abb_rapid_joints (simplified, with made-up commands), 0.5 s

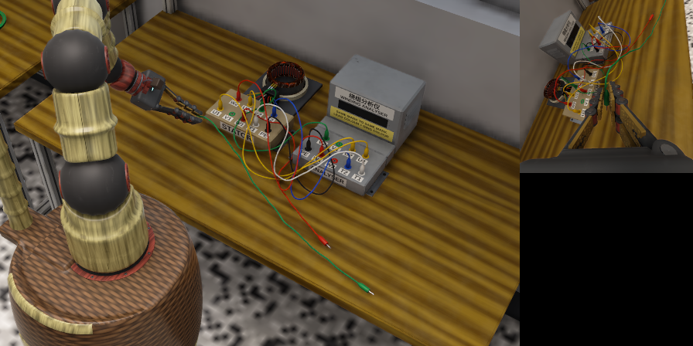R joints -42 24 61 67 -65 57 -1, 573 205 181, 47 -60 -65, -88 -24 -41, 10. Torso joints 396. Base. Camera -552 -735 1511, 57 37 -73, 55 -84 1
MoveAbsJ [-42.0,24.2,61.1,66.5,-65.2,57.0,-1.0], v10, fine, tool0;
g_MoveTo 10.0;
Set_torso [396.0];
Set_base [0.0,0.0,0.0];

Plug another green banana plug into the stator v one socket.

MoveAbsJ [-40.6,35.8,60.2,58.8,-92.2,67.9,-7.2], v200, fine, tool0;
g_MoveTo 0.0;
Set_base [-0.1,0.0,0.0];
